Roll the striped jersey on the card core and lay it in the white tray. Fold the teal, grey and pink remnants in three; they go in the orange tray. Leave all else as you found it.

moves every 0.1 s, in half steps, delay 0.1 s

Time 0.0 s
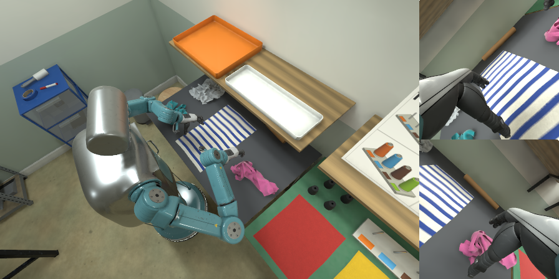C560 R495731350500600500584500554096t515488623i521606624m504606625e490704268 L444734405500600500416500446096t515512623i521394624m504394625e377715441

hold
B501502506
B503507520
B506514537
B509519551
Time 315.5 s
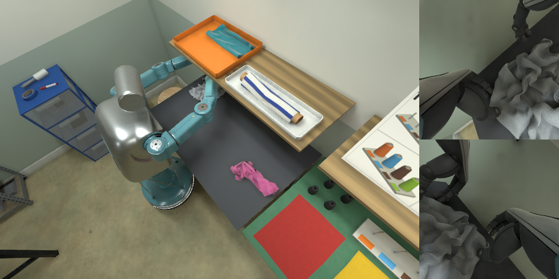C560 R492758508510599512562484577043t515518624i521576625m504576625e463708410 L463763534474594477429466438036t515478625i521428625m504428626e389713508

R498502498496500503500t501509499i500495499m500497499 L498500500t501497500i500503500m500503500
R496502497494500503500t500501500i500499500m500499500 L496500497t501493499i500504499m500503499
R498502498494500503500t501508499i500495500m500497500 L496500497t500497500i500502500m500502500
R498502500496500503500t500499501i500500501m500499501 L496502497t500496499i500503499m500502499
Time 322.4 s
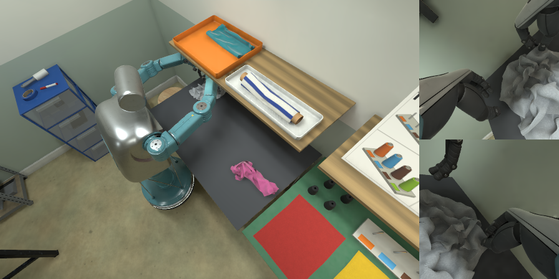C560 R490759504503600503562496578000t516540624i521555626m505555625e463707411 L454753533495600496421494439030t515476624i521430625m504431625e366718521

R500492488506492497500 L510514485503486496500t500501500i500501500m501500500
R500490488506490497500 L510520485504482497500t500493498i500503499m500502499
R500490488507488495500 L508522487504482497500t500499500i500501500m500501500
R500492488507488495500 L505522491503484496500t500494499i500502500m500502500
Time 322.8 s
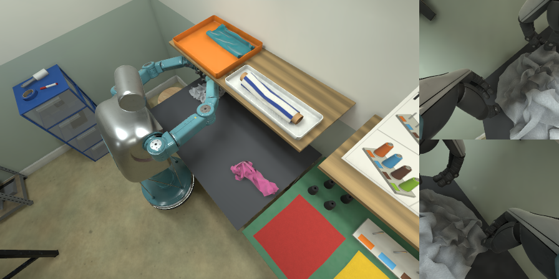C560 R490757502505600508557491582000t516540624i521555626m505555625e469706404 L457757530497600498428497430023t515471624i521433624m504434625e368721520

R502494488506490497500 L505524493503486496500t501487496i500508498m500505498
R501496490504490499500 L503524494502490498500t500502501i500500501m500500501
R503498492502492498500 L501522496502492498500m500498501
R503498496502494498500 L500518498502494498500
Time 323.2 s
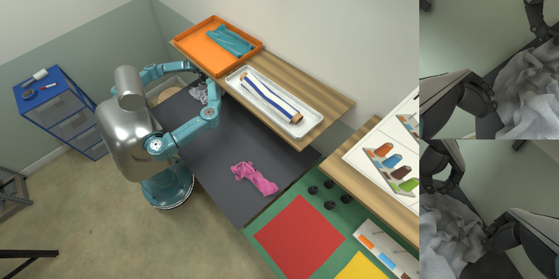C560 R490756500507599512550486585000t516540624i521555626m505555625e472707400 L458761529500600500435500424015t516466623i521436625m504436625e369723518

R500498498502496500500 L500514498500496500500i500499500e500500500
R500500498502496500500 L500508500500498500500
hold
R500500500500500500500
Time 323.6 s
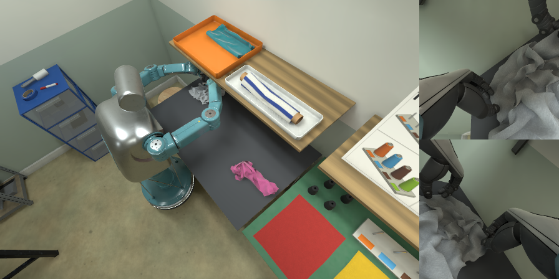C560 R490756499507599514548484587000t516540624i521555626m505555625e473707399 L458764529500600500437500422024t515472625i521434625m504434626e369724518

hold
hold
hold
L500502500
L500506500
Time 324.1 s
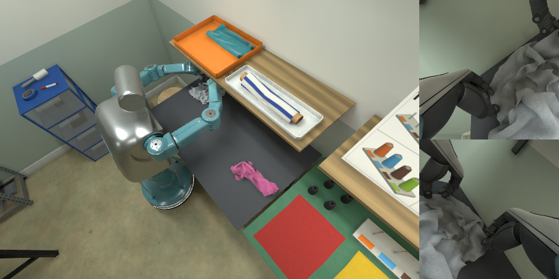C560 R490756499507599514548484586000t516540624i521555626m505555625e473707399 L458764529500600500437500422024t515472625i521434625m504434626e369724518

L500508500
L500508500
L500508500
hold
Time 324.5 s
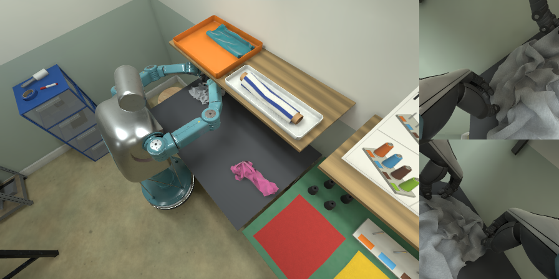C560 R490755499507599514548484586000t516540624i521555626m505555625e473707399 L458765529500600500437501422024t515473625i521434625m504434625e369724518

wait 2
Lt500499500i500501500m500502500
Lt500498500
L498508500m500501500
Lt501487497i500506499m500503499
L498508500t503477493i500513496m500507497
Lt503473490i499515495m500508497
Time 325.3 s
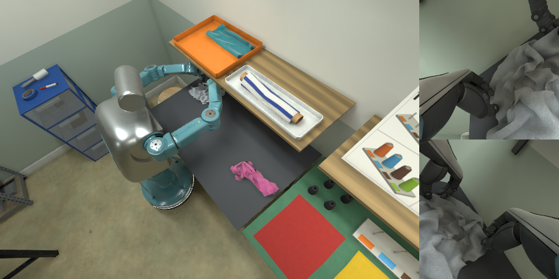C560 R490756499507599514548484586000t516540624i521555626m505555625e473707399 L457765529500600500437500422008t516462622i521440624m504438624e369724518

Lt502480491i499513495m500508497
L498504498t501487495i499509497m500504499
L498506500t501489496i500508498
Lt501493497i500507498m500501500
